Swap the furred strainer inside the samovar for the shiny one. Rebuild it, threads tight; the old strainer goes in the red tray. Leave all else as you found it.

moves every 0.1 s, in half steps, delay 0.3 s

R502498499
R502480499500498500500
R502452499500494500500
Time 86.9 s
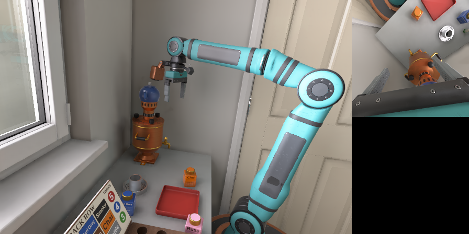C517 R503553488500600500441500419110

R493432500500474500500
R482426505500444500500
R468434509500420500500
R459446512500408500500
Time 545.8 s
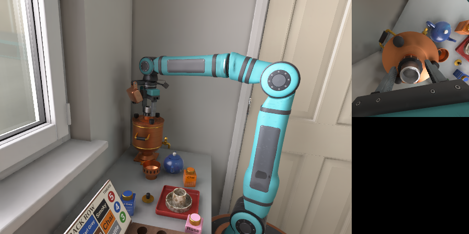C517 R472576498500600500565500424070

R503500500500500500490
R503500500500500500490
R503500500500500500490
hold
hold
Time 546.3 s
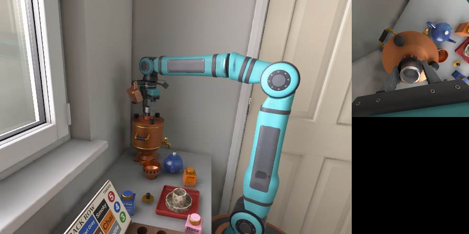C517 R472576498500600500566500425056

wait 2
R503500500500546500500
R503500500500594500500
R503500500500628500500
R503500499500636500500
R502500499500638500500
R502500498500640500500
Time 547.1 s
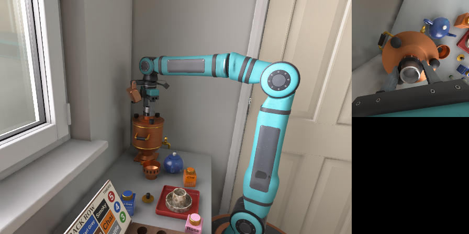C517 R472576498500600500538500408056

R502500500500640500500
R504500499500640500500
R503500498500640500500
R503502497500638500500
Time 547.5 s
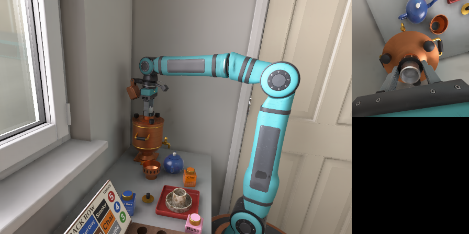C517 R472577498500600500458500409056

R501502498500638500500
R503502499500638500500
R502502498500640500500
R502502498500640500500
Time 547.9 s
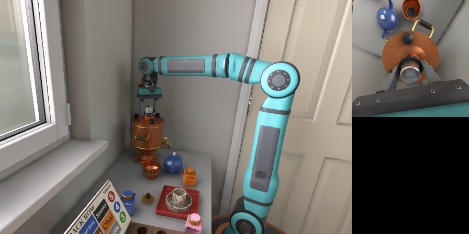C517 R472577498500600500404500471056

R501502498500640500500
R501502497500638500500
R500502497500638500500
R501502498500638500500
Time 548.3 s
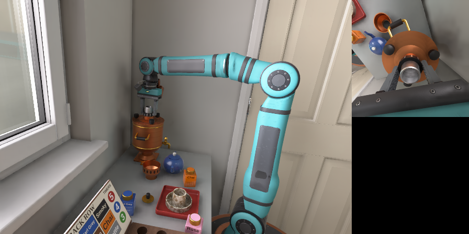C517 R472577498500600500420500560056

R501502498502638501500
R501502498502632501500
R500502498500594500500
R500502500500548500514
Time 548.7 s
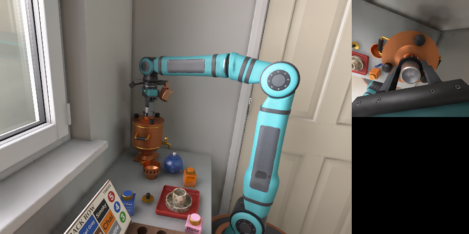C517 R472577498500600500481500598056

hold
hold
hold
R504498499501492502500
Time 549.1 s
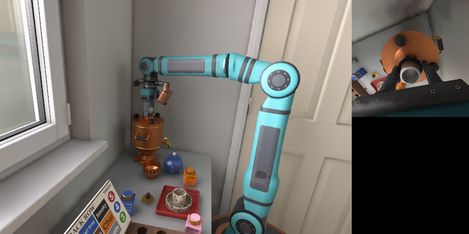C517 R472577498500600500531500595070

R502498499501454502500
R501498497500410500500
R501498498500378500500
R502498498500366500500
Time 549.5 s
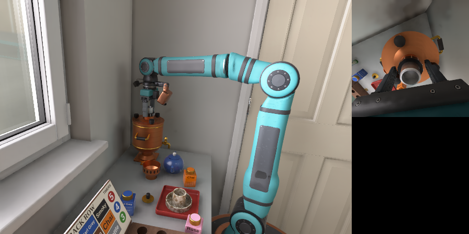C517 R472577498500600500524500597070

R502496500502362500500
R502496501502362501500
R503496499500362500500
R501498499500362500500
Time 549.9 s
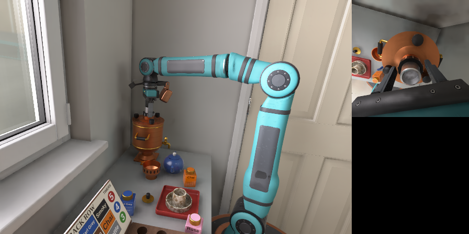C517 R472577498500600500450500587070

R502498499500362500500
R502498499501362502500
R502496500500362502500
R502496498500362500500
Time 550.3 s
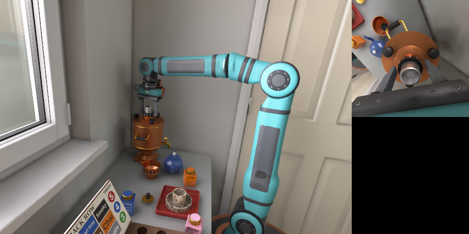C517 R472577498500600500402500521070

R502496498500362500500
R503498499500362500500
R503498500500362500500
R501498499500362500500
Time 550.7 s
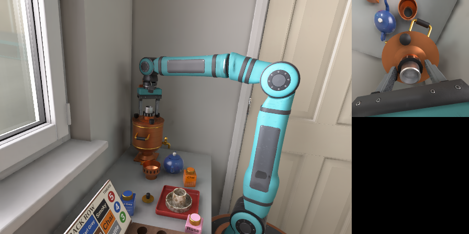C517 R472577498500600500419500441070

R502498499500362500500
R502496499498362501500
R502496500498362500500
R502496500500370500500
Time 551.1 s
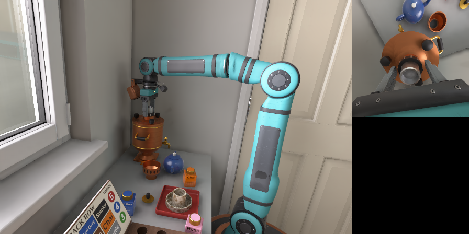C517 R472577498500600500489500401070

R502498501500408500500
hold
R501498498
R501498498500498500460
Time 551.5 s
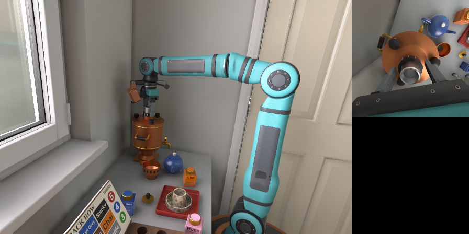C517 R472577498500600500561500421070

R501498498500500500460
R501500498500500500460
R501500498500500500490
R501500498500500500490
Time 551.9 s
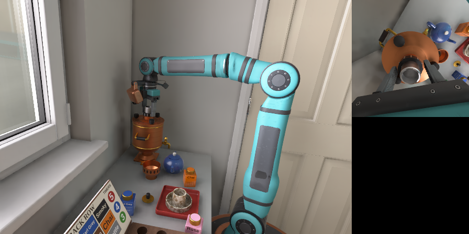C517 R472577498500600500566500425055

R501500498500500500490
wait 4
R501500498500546500500
R501500498500594500500
R501500498500628500500
R503500499500636500500
R502500499500638500500
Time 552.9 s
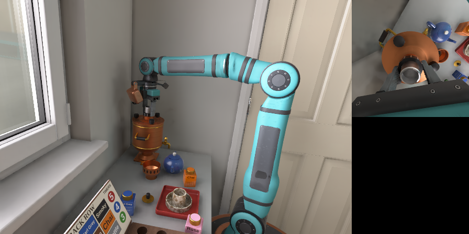C517 R472577498500600500555500417055

R502500498500640500500
R502500500500640500500
R502500499500640500500
R502502499500638500500
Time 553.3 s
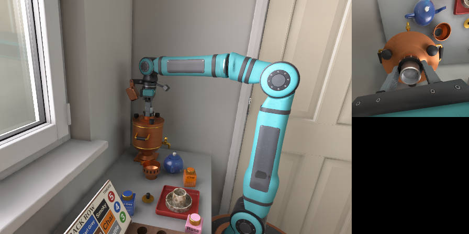C517 R472577498500600500477500403055

R501502499500638500500
R501502498500638500500
R501502498500638500500
R502502498500638500500
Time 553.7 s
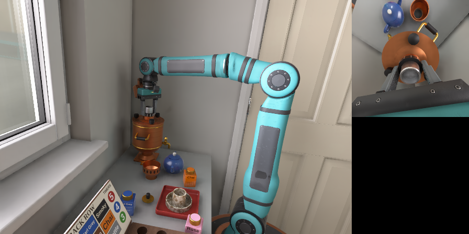C517 R472577498500600500412500452055

R502502498500638500500
R502502500500638500500
R502502499500638500500
R502502499500638500500
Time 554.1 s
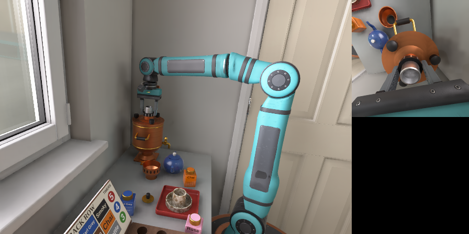C517 R472577498500600500406500533055

R501502498500638500500
R501502498500638500500
R501502498500630500500
R502502498500592500500
